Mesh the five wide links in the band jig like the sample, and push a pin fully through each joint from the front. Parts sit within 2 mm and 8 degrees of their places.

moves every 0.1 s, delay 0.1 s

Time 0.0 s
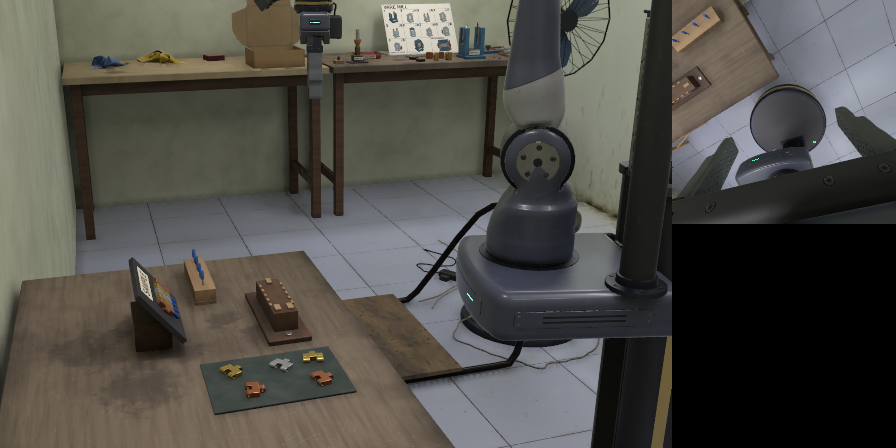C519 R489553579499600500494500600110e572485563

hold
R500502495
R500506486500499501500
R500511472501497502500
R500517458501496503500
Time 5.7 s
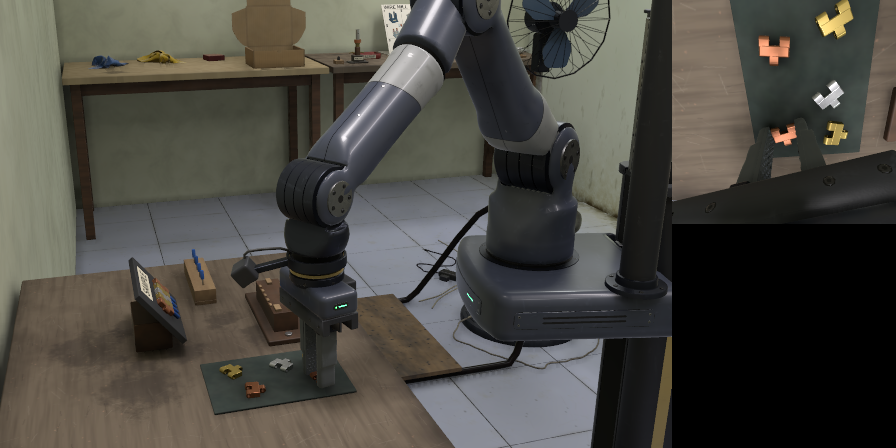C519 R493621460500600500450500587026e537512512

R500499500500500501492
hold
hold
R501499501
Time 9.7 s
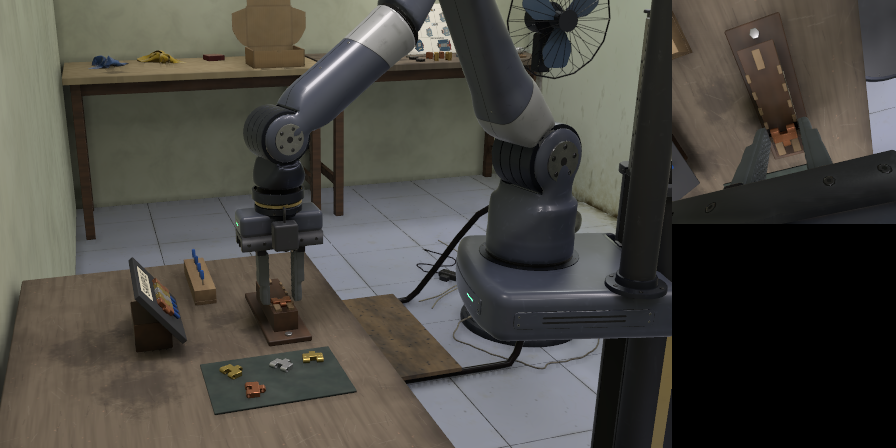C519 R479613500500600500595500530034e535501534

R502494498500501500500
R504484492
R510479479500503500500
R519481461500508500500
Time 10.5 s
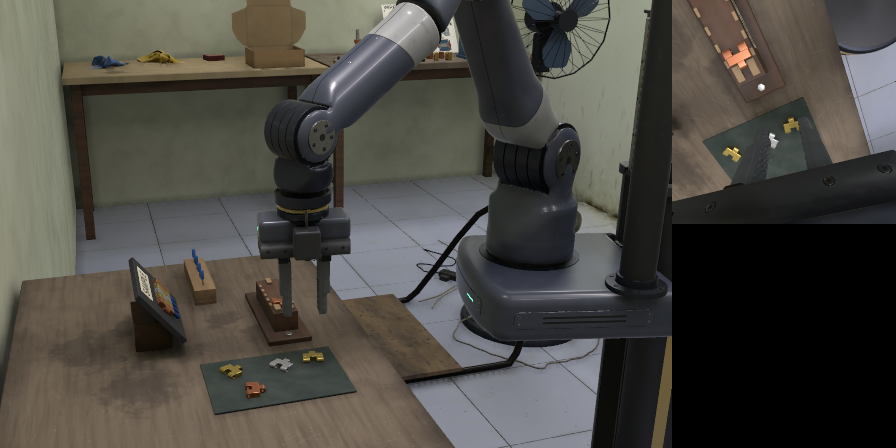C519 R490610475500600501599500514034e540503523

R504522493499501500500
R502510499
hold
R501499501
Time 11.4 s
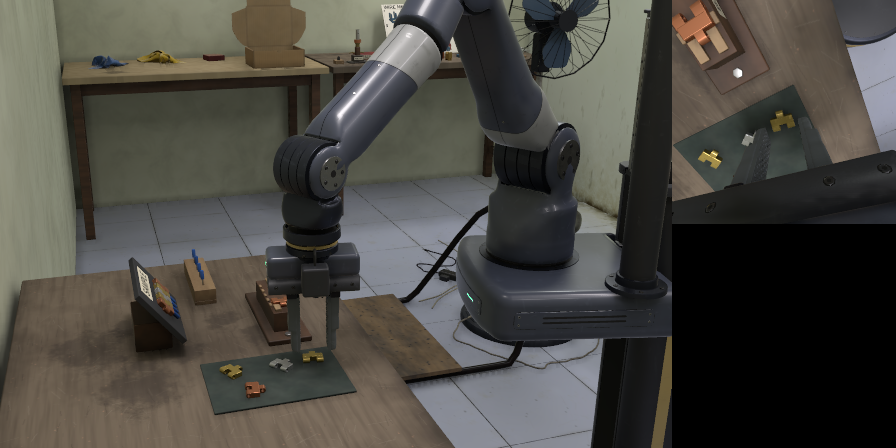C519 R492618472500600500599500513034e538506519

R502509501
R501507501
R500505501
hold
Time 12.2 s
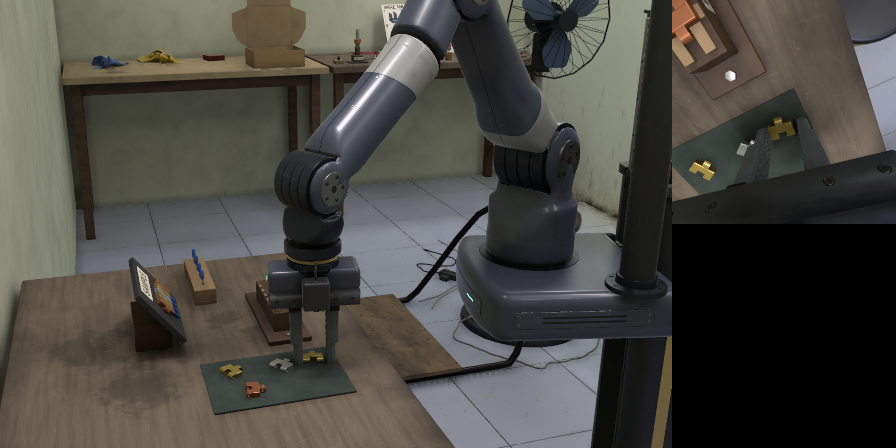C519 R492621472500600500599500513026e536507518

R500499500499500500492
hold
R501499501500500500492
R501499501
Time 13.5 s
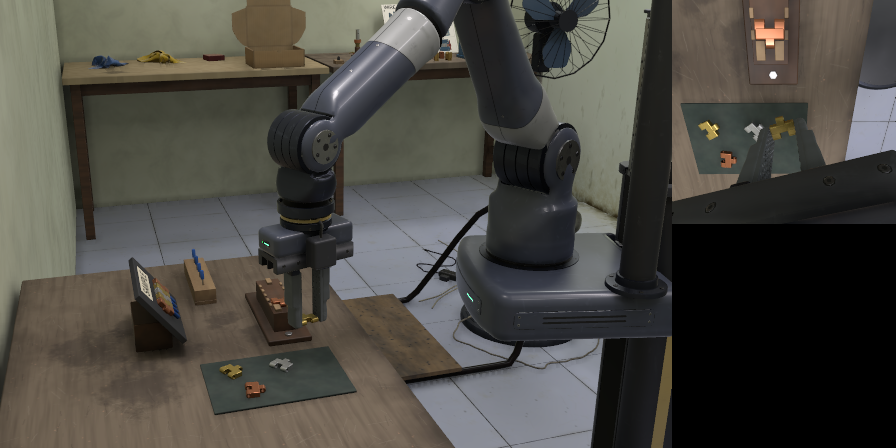C519 R489608479500600500571500571026e540501525

R494490515500451499500
R495492515500451499500
R494493515499451500500
R494495515499451500500
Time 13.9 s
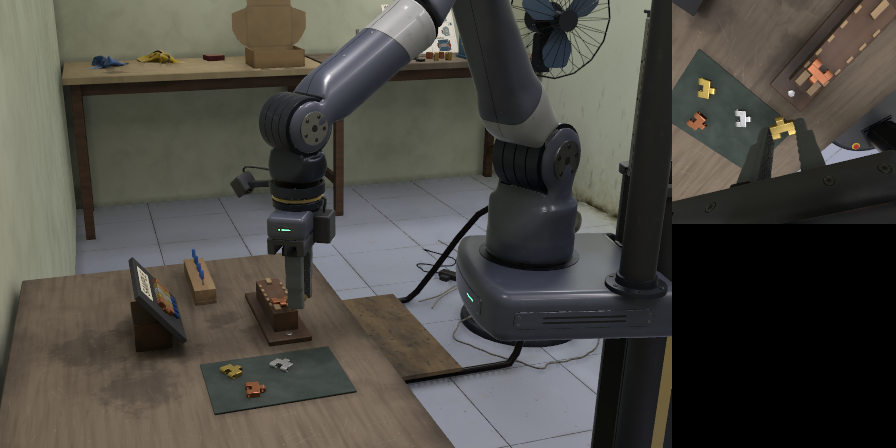C519 R486605485500600500505500600026e540499530

R494496515500451500500
R494496516500451500500
R495497516500452500500
R494498516500451500500
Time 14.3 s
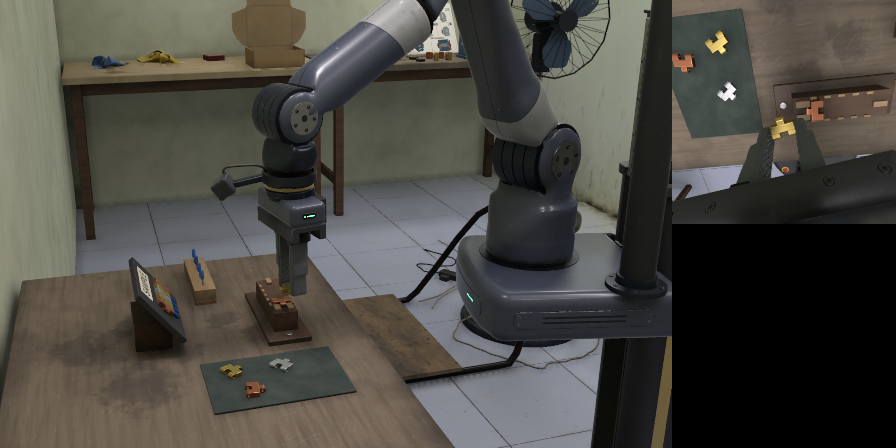C519 R483604491500600500437500578026e540498533

R494499515500451500500
R494500516500451500500
R494502516500451500500
R494504516500451500500
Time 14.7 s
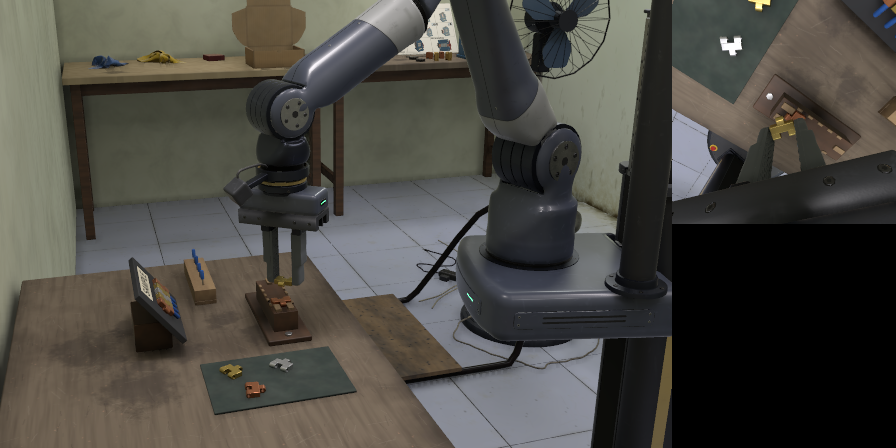C519 R481604497500600500403500525026e539498535

R494507516500455500500
R494511515500471500500
R495514512500488500500
R498511507500496500500
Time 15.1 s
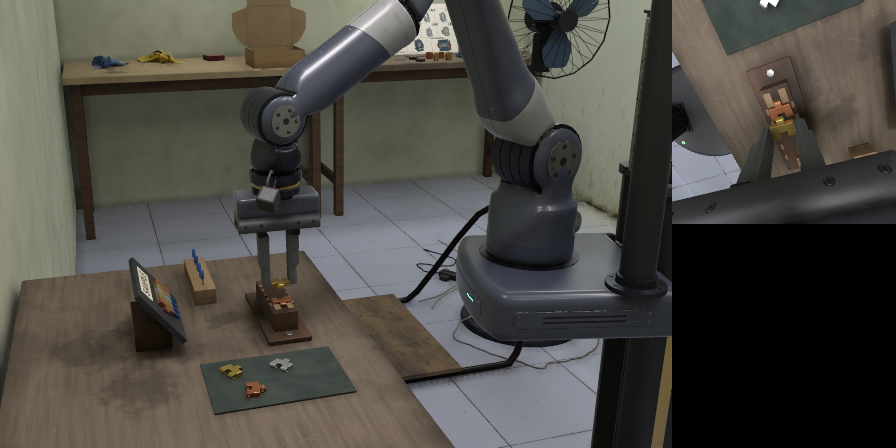C519 R478609504500600501404501471026e536499537

R500505502
hold
hold
hold
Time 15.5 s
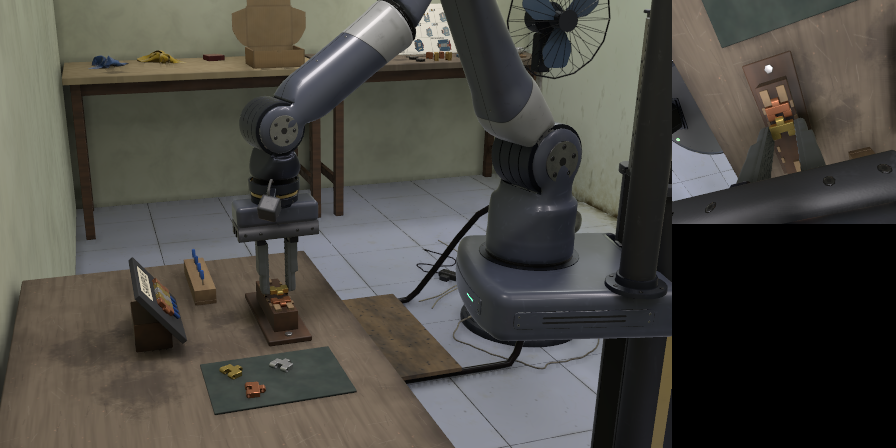C519 R478610504500600501405500470026e535500536

hold
R501500501
R501502501
R501504501
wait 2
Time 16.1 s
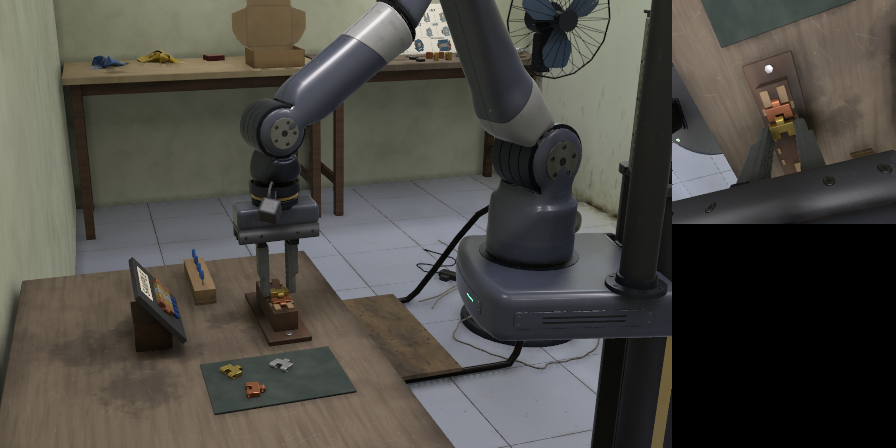C519 R478611504500600501405500470026e535500536

R499501500
R498501500
R500501500
R502499501
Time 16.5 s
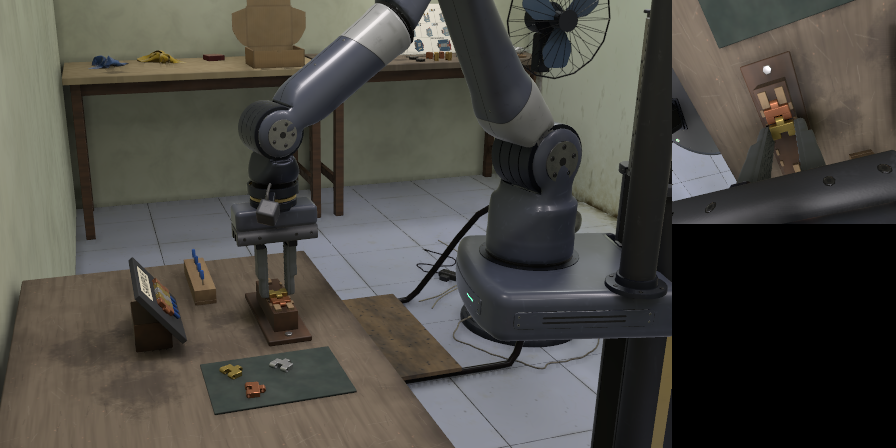C519 R477612504500600501405501470026e534500536

hold
hold
hold
R501501501
R501502501
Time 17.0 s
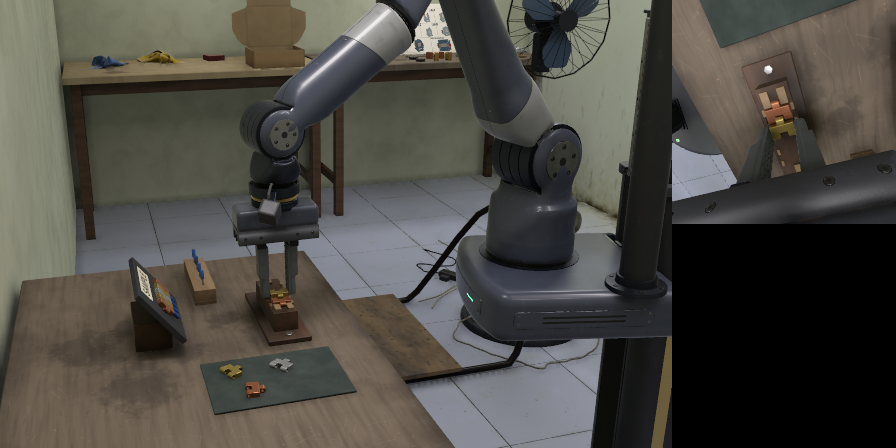C519 R478612504500600501405500470026e535500536

R500503501
hold
R501501501
hold
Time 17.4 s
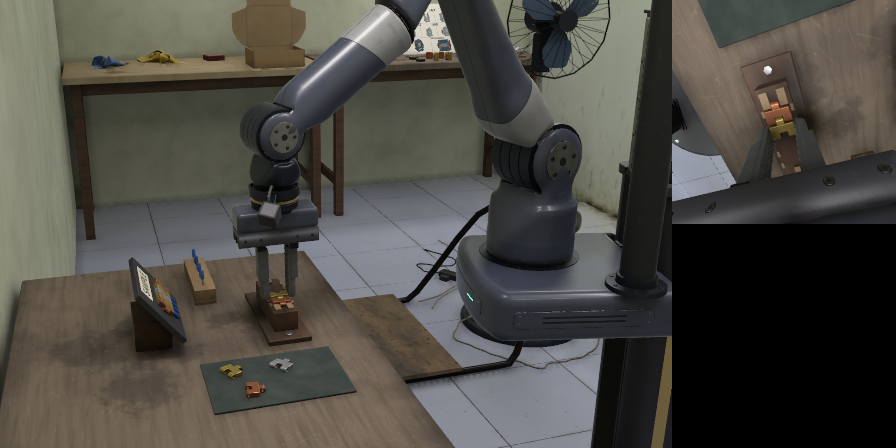C519 R478613504500600500405500470026e534500536

hold
R501501501500500500510
R501501501500500500508
hold
hold
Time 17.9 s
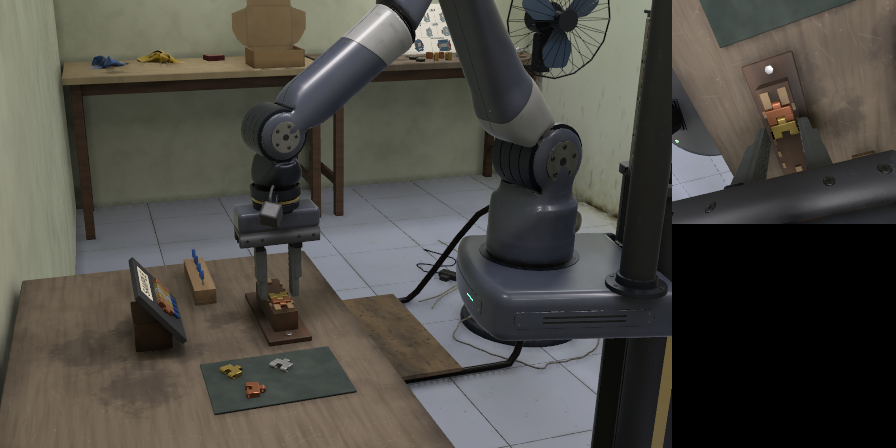C519 R478613504500600500405500470033e534500536

R500497498
R500489494500502500500
R502482482500511500500
R504480465500525500500
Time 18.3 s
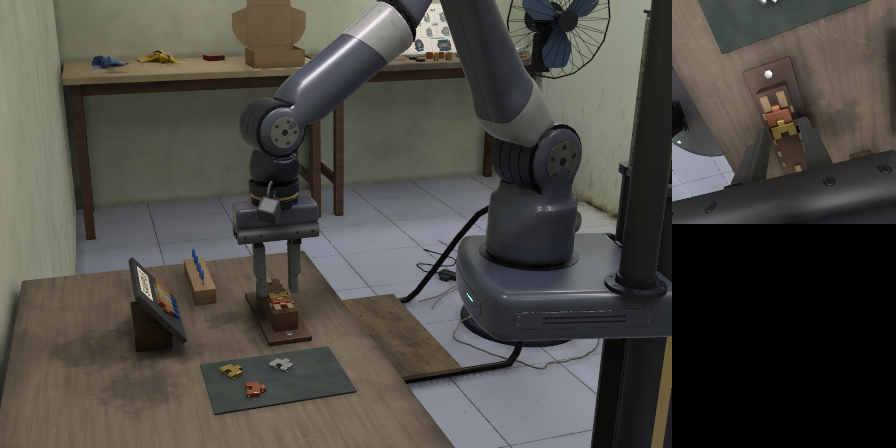C519 R478608500500600500403500477034e536500535

R505485453500536500500
R506493447500542500500
R506505448500541500500
R506518452500538500500
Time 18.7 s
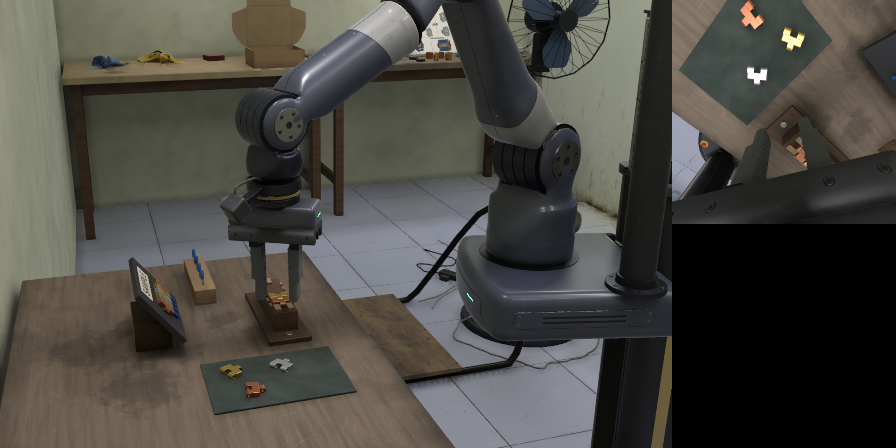C519 R480606478500600501406500533034e536504525

R505525464499528501500
R503524481499514501500
R501517495
R500508500
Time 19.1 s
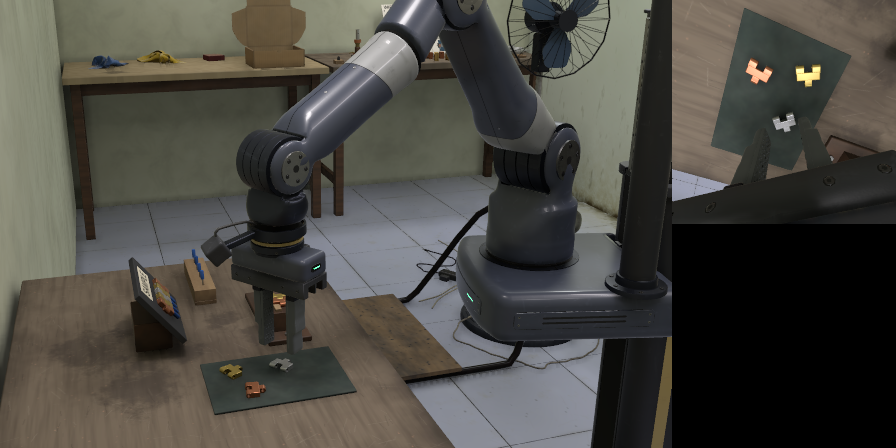C519 R481615468500600500418500557034e533511517

hold
hold
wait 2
R500501501
R500504501
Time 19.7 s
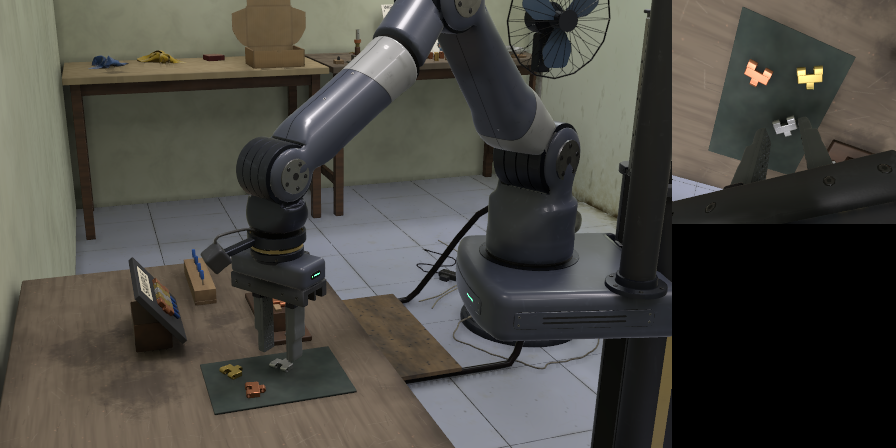C519 R481616468500600500417500556034e532511517

R500507500
R500509500
R500508501
R501506501
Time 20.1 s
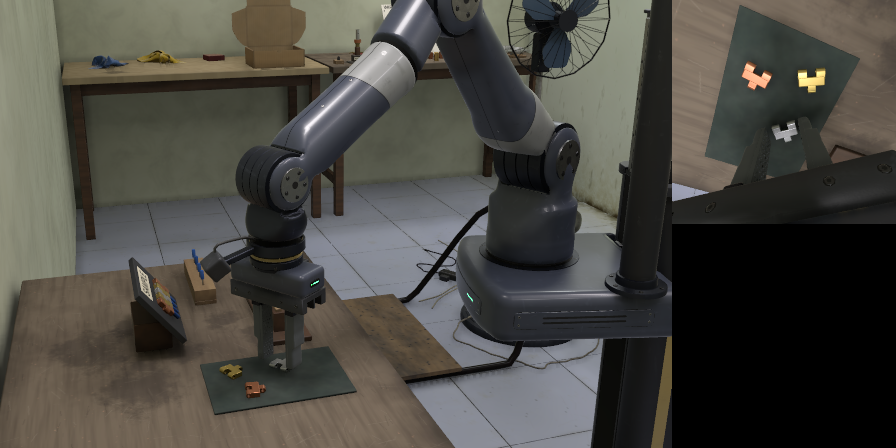C519 R481620467500600500417500556034e531513516

R501503501
hold
hold
R500499501500500500492
hold
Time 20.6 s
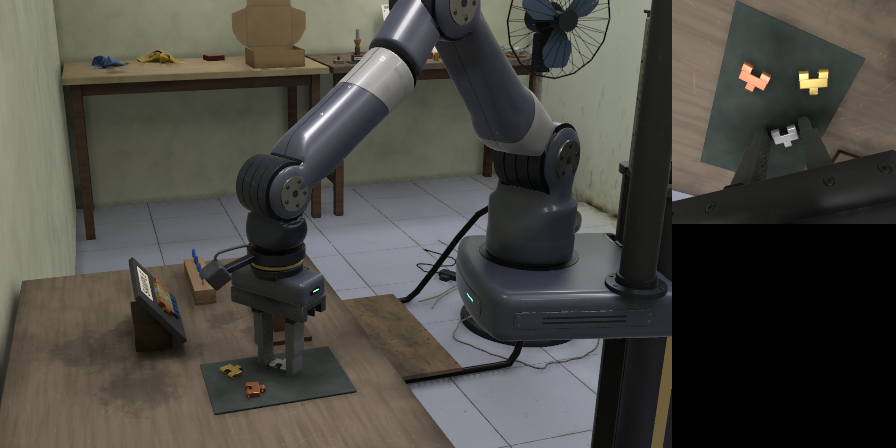C519 R481621467500600500417500556034e531513515

R501499501500500500492
R501499501500500500492
hold
hold
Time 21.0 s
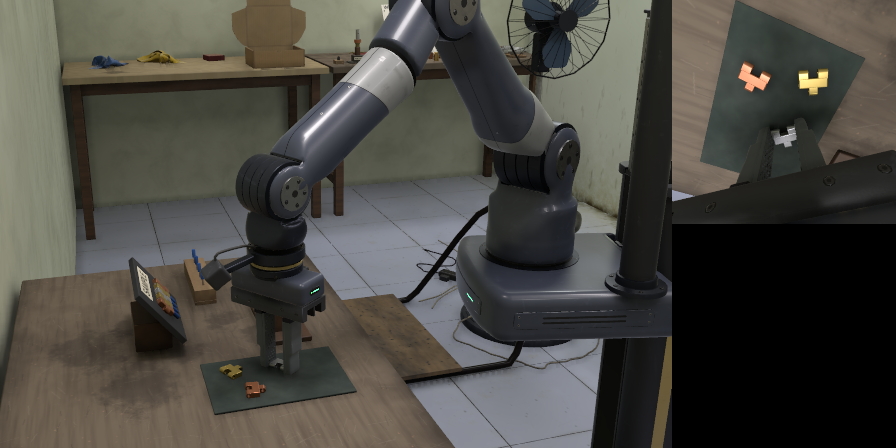C519 R481621467500600500417500556026e531514515

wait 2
R500488503
R500477507500504500500
R499471515500521500500
R498472522500538500500
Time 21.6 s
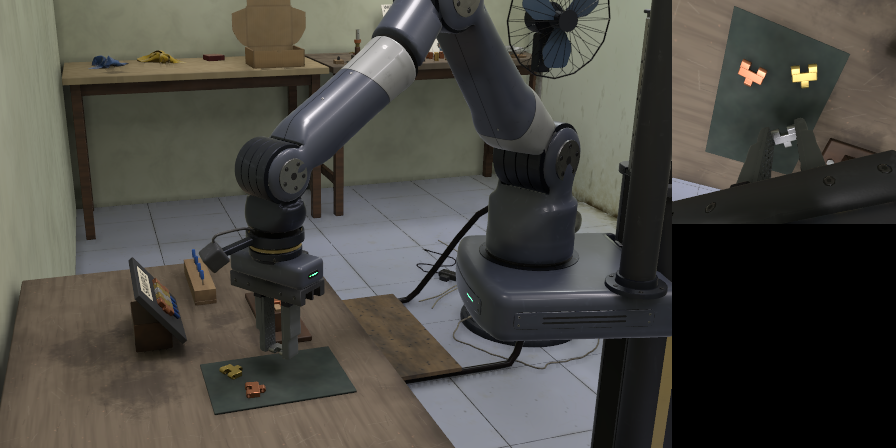C519 R481613471500600500425500567026e533509519

R497476526500547500500
R498483528500549500500
R497488528500550500500
R497491528500550500500
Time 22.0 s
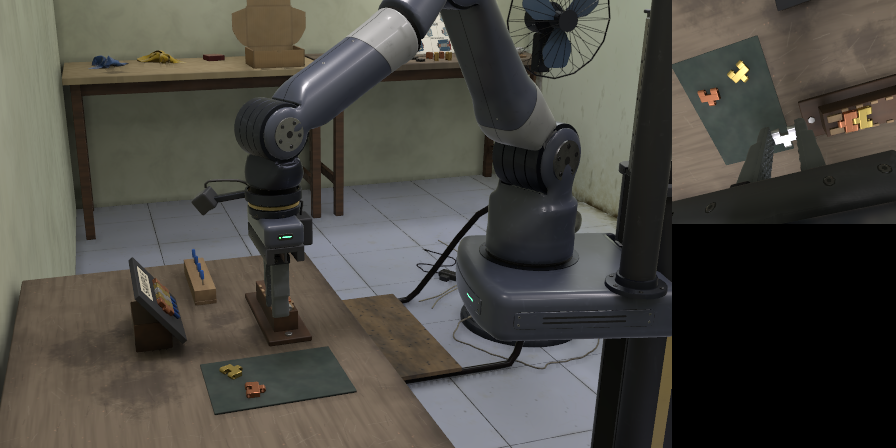C519 R480606480500600500478500598026e535504525

R497493528501549500500
R497495529501549500500
R497498529500549500500
R498500529500549501500
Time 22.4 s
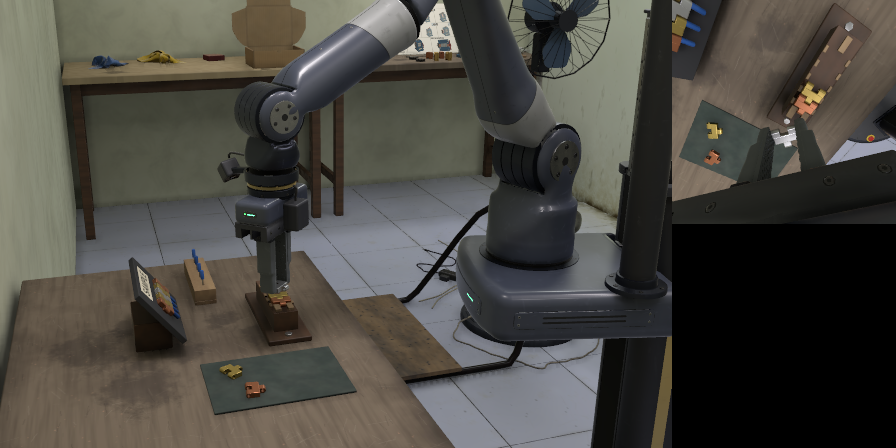C519 R478604492500600500550500587026e537500532

R498503530501549500500
R497506529501545500500
R497512524500529500500
R499515517500512501500
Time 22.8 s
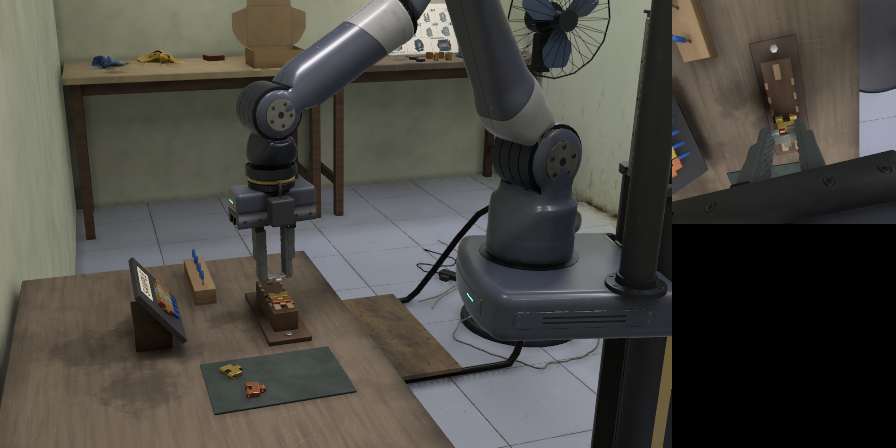C519 R477607506500600500594500533026e536498538

R500511509500504500500
R501505503
hold
hold
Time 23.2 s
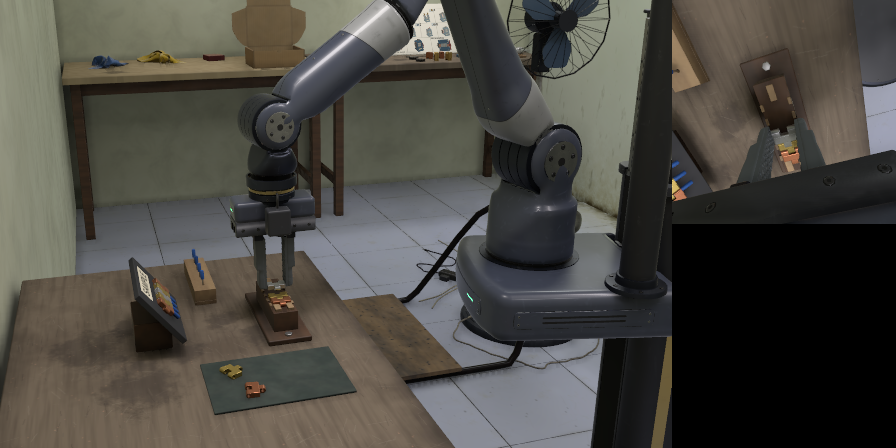C519 R477610508500600500595500530026e535499538

hold
R500499501
hold
R500499501
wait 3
R500500501
R500502501
R500503501
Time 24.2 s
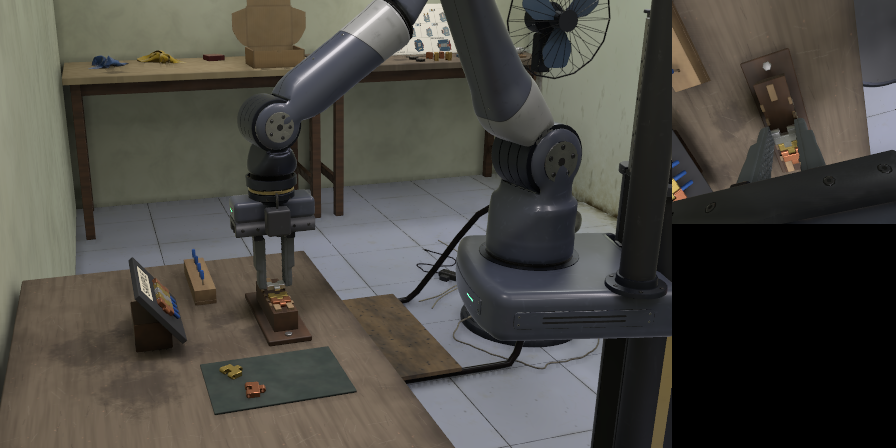C519 R476610508500600500595500530026e535499538

R501502501
R501501501
hold
hold
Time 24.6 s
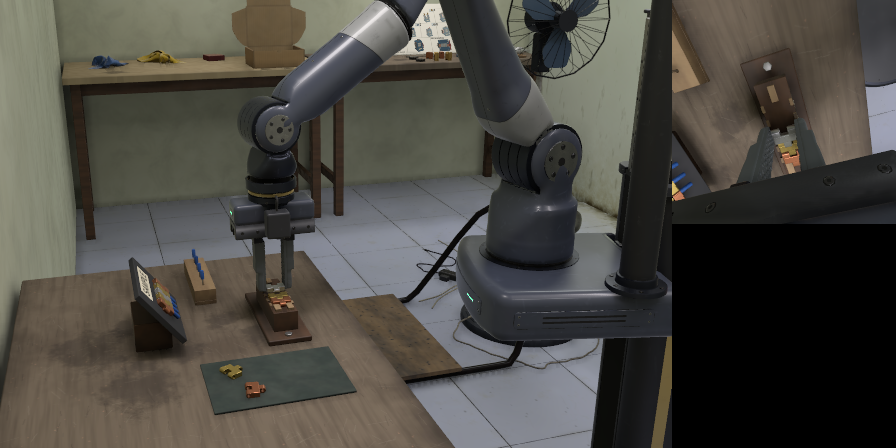C519 R476611508500600500595500530026e534499538

R503501501
R504501502
R502500501
R500499501
hold
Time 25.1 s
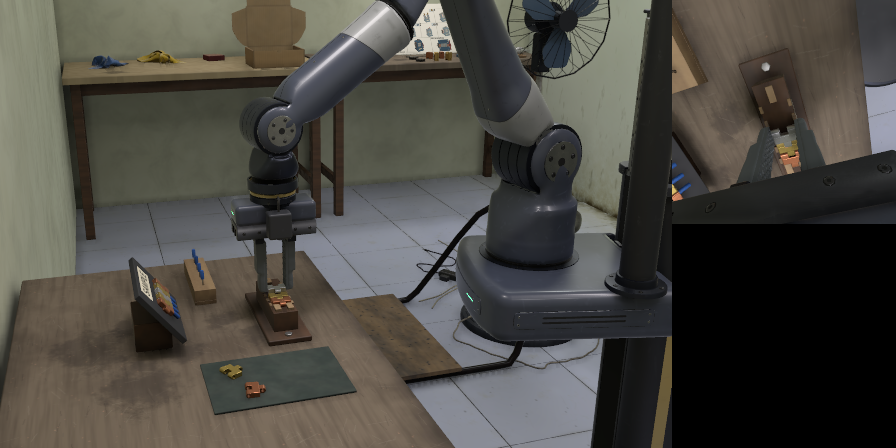C519 R477611508500600500595500530026e535499538

hold
hold
R500501501
R500502501
R500502500
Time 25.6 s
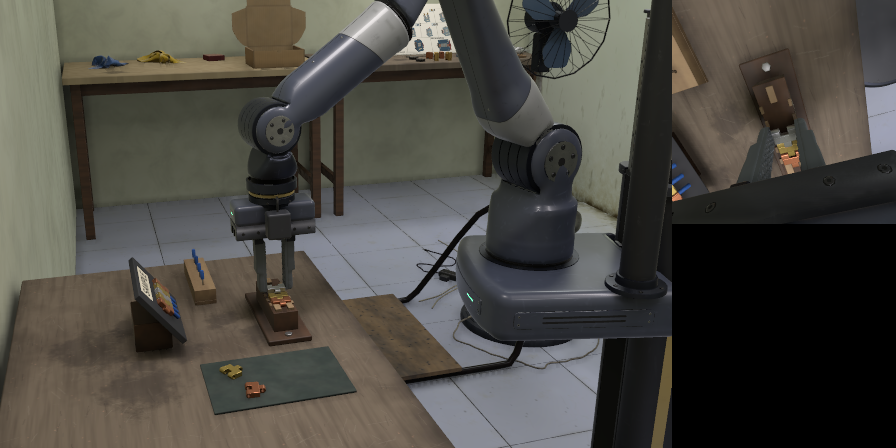C519 R476612508500600500595500530026e534500538

R501502500
hold
hold
hold
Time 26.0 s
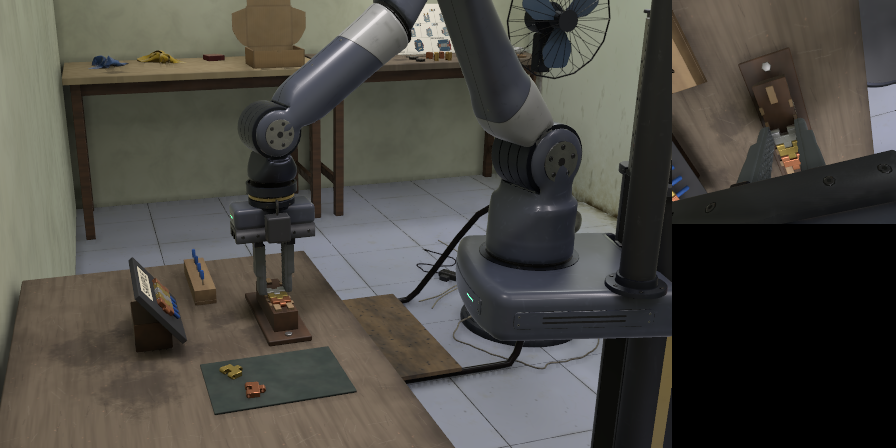C519 R476613508500600500595500530026e534500538

hold
R501500501500500500510
R501500501500500500508
R500500501
hold
R499495498500498500500
